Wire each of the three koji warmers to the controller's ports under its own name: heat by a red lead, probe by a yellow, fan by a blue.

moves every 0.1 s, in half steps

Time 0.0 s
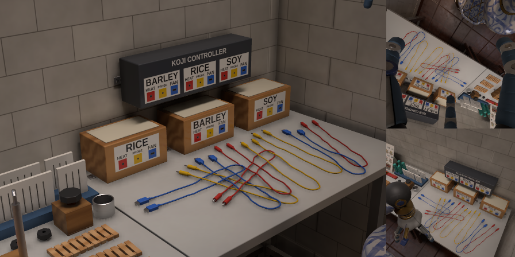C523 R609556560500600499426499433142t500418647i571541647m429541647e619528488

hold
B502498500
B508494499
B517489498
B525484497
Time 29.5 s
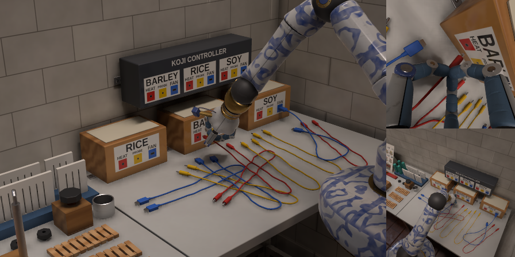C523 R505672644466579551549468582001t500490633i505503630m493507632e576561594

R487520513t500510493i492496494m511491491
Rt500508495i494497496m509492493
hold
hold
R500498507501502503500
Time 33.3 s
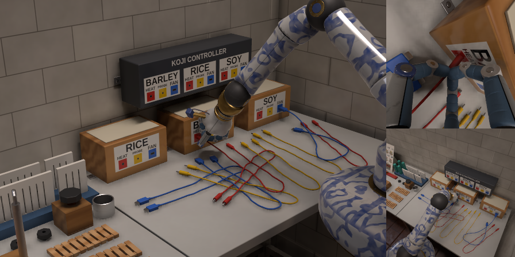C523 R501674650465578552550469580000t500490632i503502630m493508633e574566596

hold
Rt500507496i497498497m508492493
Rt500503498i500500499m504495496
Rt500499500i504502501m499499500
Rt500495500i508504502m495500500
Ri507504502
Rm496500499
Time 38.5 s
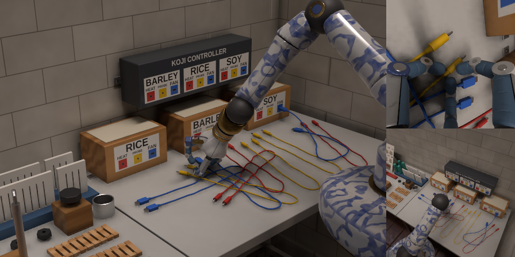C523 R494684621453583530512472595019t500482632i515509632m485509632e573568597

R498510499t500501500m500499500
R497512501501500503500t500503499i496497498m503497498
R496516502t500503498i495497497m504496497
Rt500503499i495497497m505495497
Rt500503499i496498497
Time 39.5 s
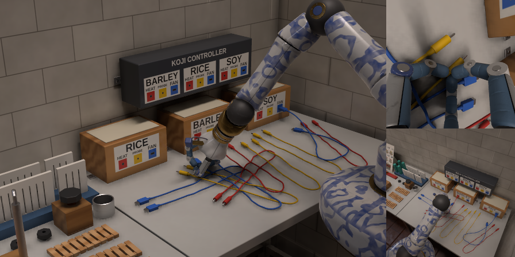C523 R493684621452582530512473595006t500488630i509505629m492507629e574569599

Rt500502500i499499501m501497500
Rt500503499i498499500m502497499
hold
Rt500504498i496498499m504496498
R497512508501498498500i495497498m505495497
R496510510502498497500t500505498
R496506510504500498500t500506497i494497497m506495496
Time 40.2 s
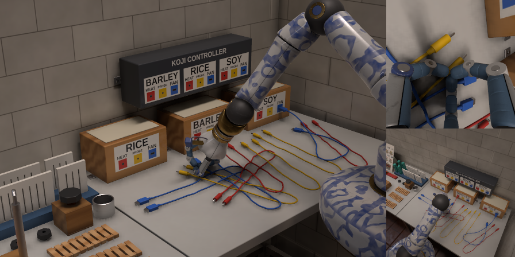C523 R493684621452583529511473595005t500488631i508504628m492506630e573568598

R499498506t500507496i495497498m507494495
R503488502t500507496i495498498
R507478497
R509466494t500505497i498500499m505494497
R508464495
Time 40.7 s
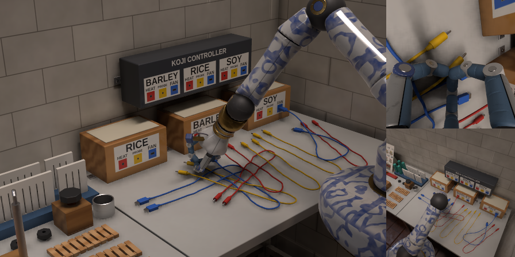C523 R494680621453583531512471595002t500489632i505502629m493507631e574564595

R505476496
Rt500506497i497499499
hold
hold
R489478495500502500500t500507496i496498498m507493495
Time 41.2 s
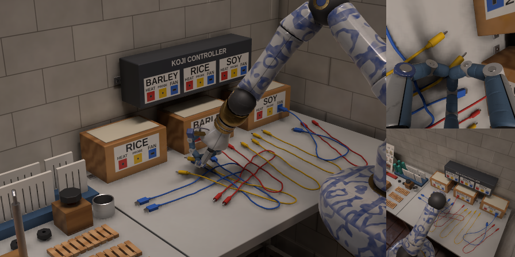C523 R495677621453583531512471595002t500489633i505502629m493507632e574562593

R472456488500506500500t500508495i495498497m507493494
R448448466501516503500i494497496m508492493e462470439
R428452446502526504500m509492493
R417472430502532504500m508492493
R410490425504536505500
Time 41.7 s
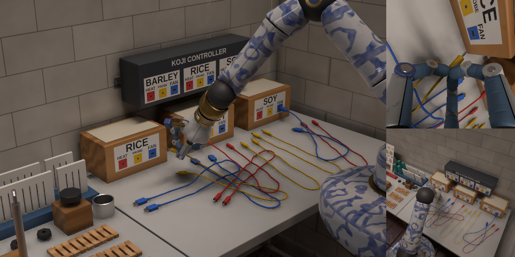C523 R481666611457581539528470591001t500490633i505502630m493507632e563557579

R408516450504534505500t500509494m509491492
R413534484502526504500t500510493i493496494m510491491
R437540510502516501500t500511493i491496493m511490490
R462536523502506501500i491495493m511490490
R483520520
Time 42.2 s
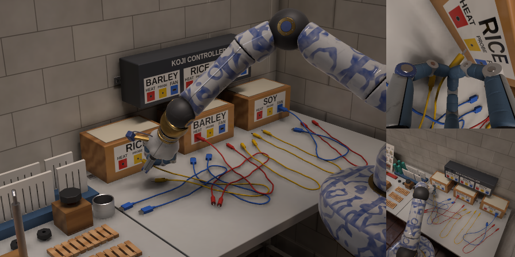C523 R463673606465580549546469583001t500490633i505502630m494508632e548573575

Rt500510493i492496494m510490491
Rt500508495i494497496m508491493
hold
hold
R501498503500506500500
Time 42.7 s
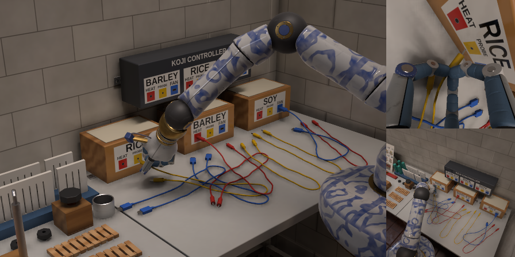C523 R461675608464579549546469583001t500491633i505502630m494508632e547574576

R501498503498514499500
R502498501497516498500
R502498501497516498500
hold
hold
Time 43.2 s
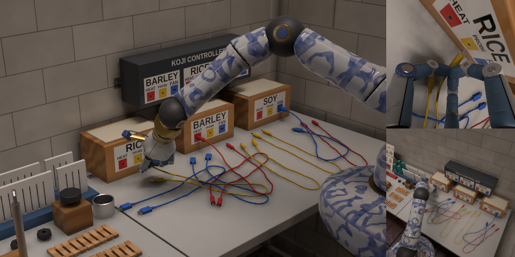C523 R462674609471581551555470578001t500491633i505502630m494508632e546576575

R500498500
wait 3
R498500503499502502500
R495500509499504502500
R493500512
R491500511
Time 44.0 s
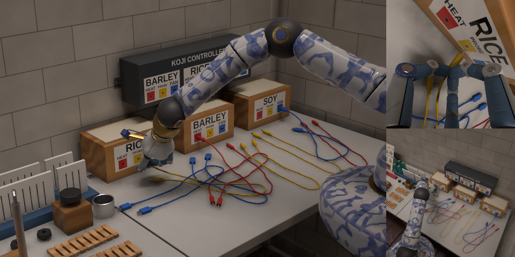C523 R461674610471581552557471577001t500491633i505502630m494508632e545577575

R492500509
R492500509
hold
Rt500509494i493496495m509491492
Rt500510493i491496494m510490491
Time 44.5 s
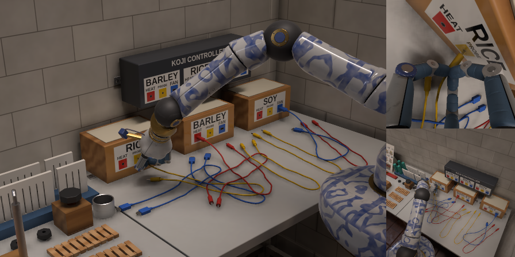C523 R459675611471581551557471577001t500491633i505502630m494508632e545579576

Rt500511492i490495492m511489489
R498498503502500501500m512489489
R496498507
R492498509
R491500511
R491500511
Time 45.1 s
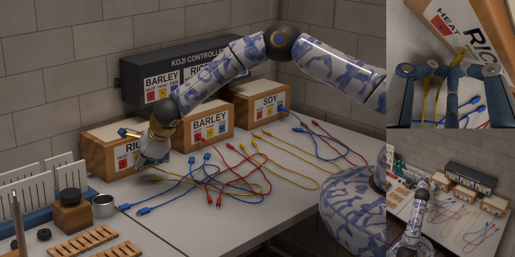C523 R458675612471581552557471577001t500490633i505502630m494508632e544579576

R492498514
R489500517
R489500517503500499500
R492504514
R492504514500500500500
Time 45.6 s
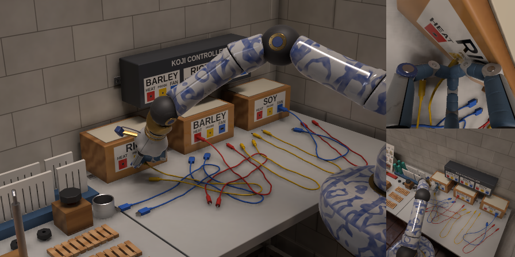C523 R456674614471580553557470577000t500493631i506502630m496506631e544581576

R493504515
R491504518
Ri489495491
R498502503500500500500
hold
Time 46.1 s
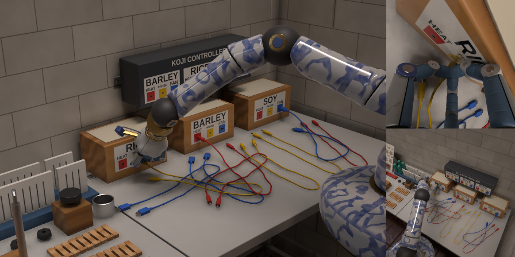C523 R456674615469578554558470576000t500493631i505502631m495506631e544581576

R499504502t500509494
hold
hold
hold
R499506506494500494500
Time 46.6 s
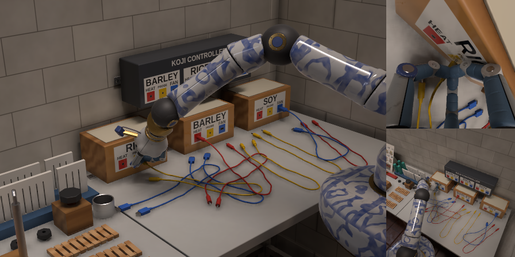C523 R456674615469578554558470576000t500493631i505502631m496506631e543581576

R496508510491498492500
R494510513491498492500
R492512516
R490512520
R486512522
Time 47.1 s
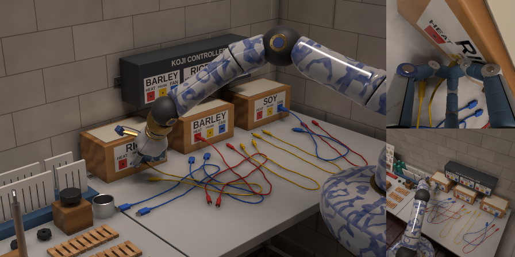C523 R456674615469579553557471577000t500493631i505502631m495506631e544582577

R485512524
R495506504500500500500m511490490
Rt500510494
R498504503494500494500
hold
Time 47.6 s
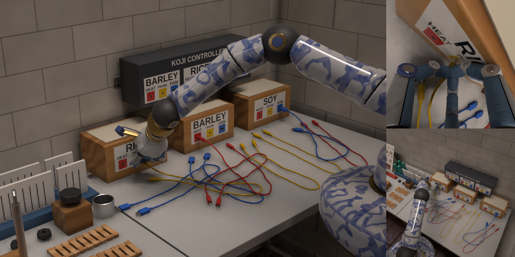C523 R456673615468577555558470576000t500493632i505502631m495507632e543581576

hold
hold
hold
R501504503
R503504499
R505504496
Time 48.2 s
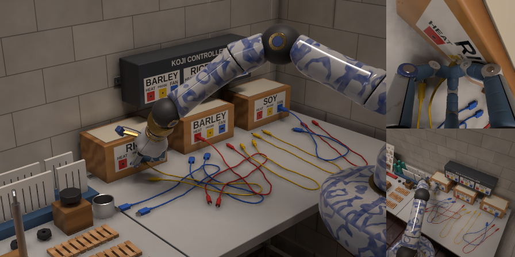C523 R456674615468578554558471576000t500493632i505502631m496507632e544580576

R506504494
R506504494
hold
hold
hold
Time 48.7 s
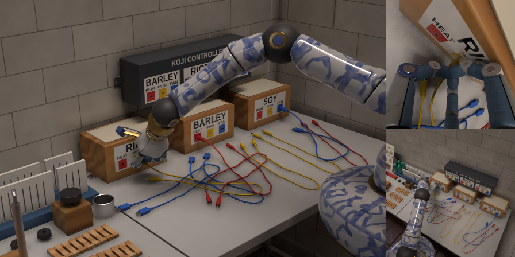C523 R456674614469579553557471577000t500494632i506502631m496506632e544580576

R502504501498500499500
R501508506496500495500
R499510509497500493500
R498508511
R495508511
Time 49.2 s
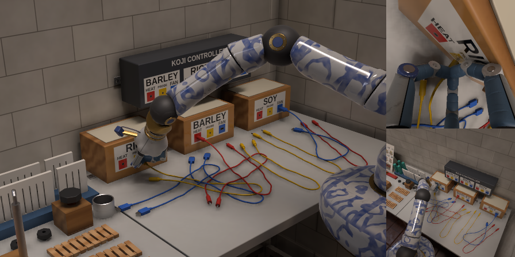C523 R456674614471581552556470577000t500494631i506502631m496506631e544582577

R493508515
R492508516
R490508520
R487508520
R485510524
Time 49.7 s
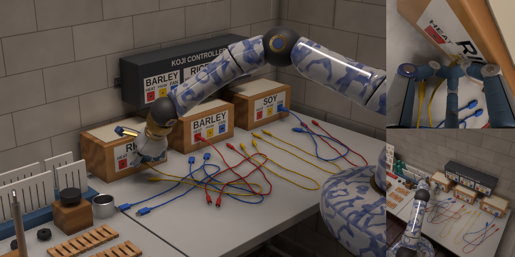C523 R456674615470579553557470577000t500494631i505502631m496507632e543582576

R484510525
R495506504500500500500i489494490
hold
hold
R499506506494500494500m511489490
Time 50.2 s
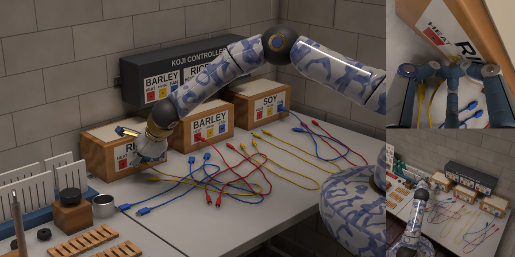C523 R455674615468577555558470576000t500494631i505502631m496507632e543581575

hold
hold
hold
R499506502
R503506499
R506506494
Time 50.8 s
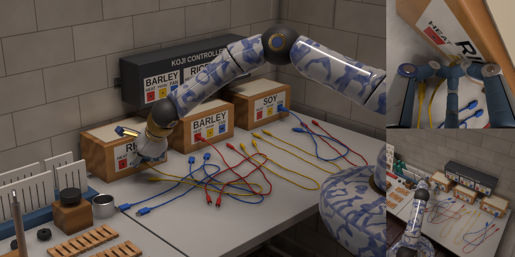C523 R456674615469578554558470576000t500494632i506502631m496506632e543581575

R507506493
hold
hold
hold
R502502497t500508495i489495492m509491491
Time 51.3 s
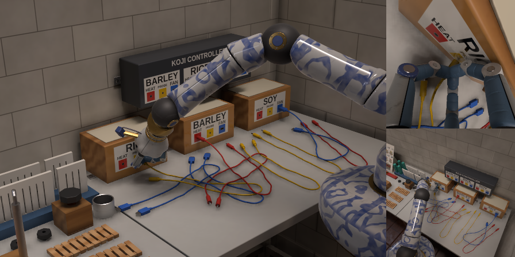C523 R456674614470579554557470576000t500494632i506502631m496506632e544580576

R502498497500500500500t500501498i497500496m501496496
R505496496507496504500t500492500i506505500m493501500
R507492493515492507500t500490501i508506501m490503501
R508492491518490509500m491503501
R508496491520488510500m494502501
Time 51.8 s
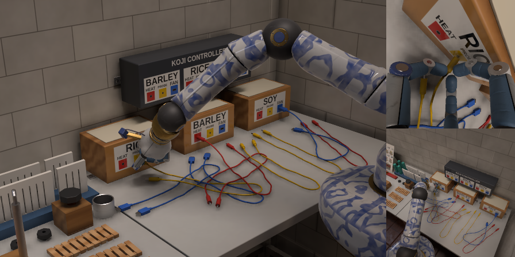C523 R457672613465574557556467576011t500486632i511506631m490507632e544576572

R508500491520486513500
R511500490519486512500
R507500493510490506500i501501500
hold
hold
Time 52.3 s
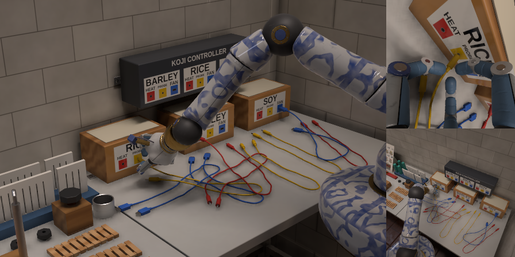C523 R459672611453562562551461577018t500483633i515508632m486509632e544573569

hold
hold
hold
R500498500
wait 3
R500506504502500501500
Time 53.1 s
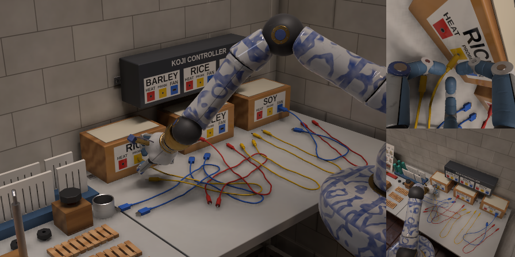C523 R459672611453563563551461577018t500483633i515509632m486509632e544573569

R497510508503502502500
R495514509
R497512505
R499508502
hold
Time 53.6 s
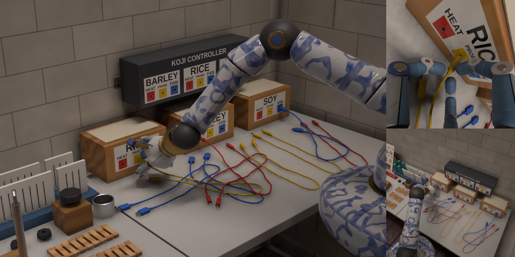C523 R458675613453561564552460576018t500483633i515509632m486509632e542576569

hold
Rt500503500i498499500m502499500
Rt500505500i496498500m504498500
Rt500505500
Rt500505500i496498500m504497500
Rt500505500i496497500m504497500
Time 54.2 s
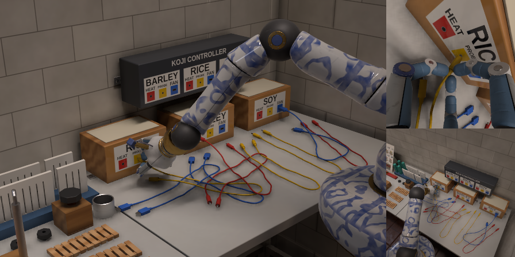C523 R458675613453561564552460576010t500488633i512507632m489507633e542576569

Rt500505500i496497500m504497500
Rt500505500i496497500m501500500
Rt500501499i499500500m502499499
Rt500505496i494496496m508496495
Rt500509493i489493491m513492490
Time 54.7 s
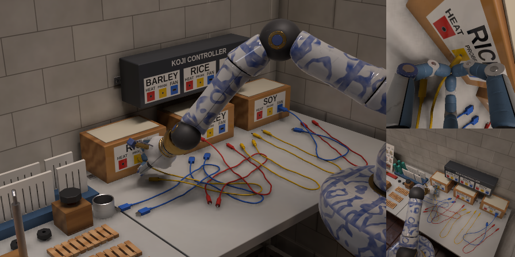C523 R458675612453561564552460576004t500491634i509505633m490506634e542576569

Ri490494492m512493491
Ri492495494
hold
Rt500510493i491495493m513492490
Rt500511492i490494492m514491489
Ri489494491m514491488
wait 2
R497500505
R496502507
